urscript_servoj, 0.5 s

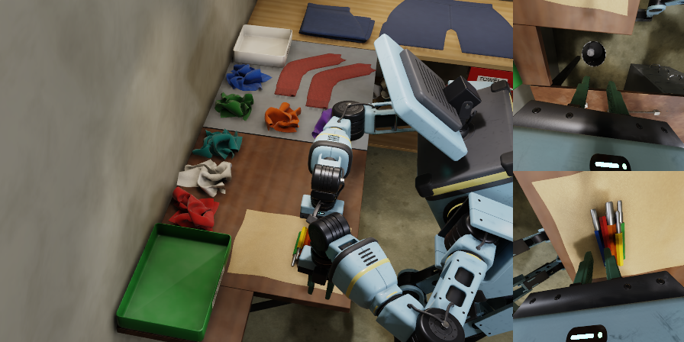R joints 115 -6 -83 84 -97 97 -1, 434 120 77, 1 0 -100, 100 0 1, 21. L joints 137 78 -94 123 -81 99 -53, 405 376 153, 1 1 -100, -99 15 0, 32. Torso joints 353. Base. Camera 399 1349 1387, 13 -74 -67, -98 -20 3
servoj([2.0013, -0.1113, -1.4495, 1.4629, -1.7010, 1.6882, -0.0131]) # right
rq_move(206) # right
servoj([2.3960, 1.3534, -1.6344, 2.1397, -1.4092, 1.7192, -0.9221]) # left
rq_move(181) # left
set_torso([0.353])
set_base([0.000, 0.000, 0.0000])

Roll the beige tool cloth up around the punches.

servoj([1.9746, 0.0970, -1.4401, 1.8417, -1.6812, 1.7173, 0.1557]) # right
rq_move(192) # right
servoj([2.2885, 1.2722, -1.6669, 2.3082, -1.4899, 1.5958, -0.6234]) # left
rq_move(188) # left
